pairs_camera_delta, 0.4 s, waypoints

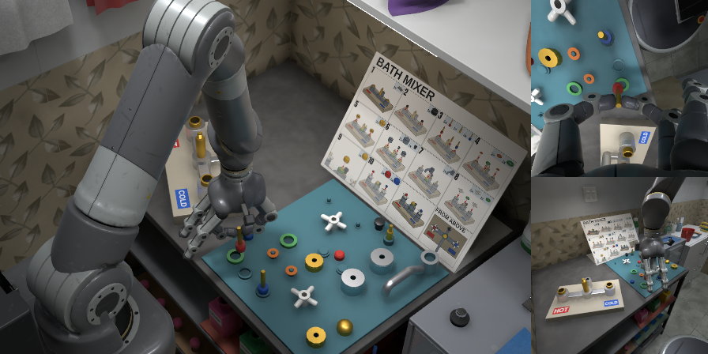R -55 116 1655, 0 71 70, -97 16 -16, 5, tips 0 -17 158, 30 108 170, 0 11 160, -30 106 171. Base. Camera 1343, 0 -71 -71

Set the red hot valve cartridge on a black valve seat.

position x=-32 y=-108 z=+40 rotation rx=-0.1 ry=-0.1 rz=+0.0 grip=-5 thumb thumb_x=+0 thumb_y=+4 thumb_z=-2 index index_x=+0 index_y=-9 index_z=+6 middle middle_x=+0 middle_y=-8 middle_z=-4 ring ring_x=+0 ring_y=-7 ring_z=+3 | base forward=+0 left=+0 turn_left=-0.1
